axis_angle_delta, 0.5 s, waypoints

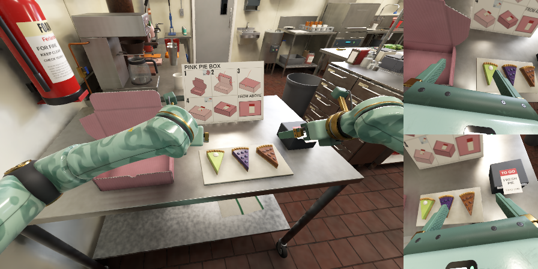R 518 -348 1078, 69 11 -71, 15 -99 -1, 110. L 511 19 1085, 71 -5 -70, -8 -100 -1, 110. Base. Head -5 40. Camera 143 -4 1408, 76 -6 -64, -8 -100 0

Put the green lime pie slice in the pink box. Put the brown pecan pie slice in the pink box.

right position: -0.1 -0.2 0.0; rotation: 0.93 -0.34 0.16 0.2
left position: -0.1 -0.2 0.0; rotation: 0.96 -0.23 0.17 0.2
base: 0.1 1.8 0.3
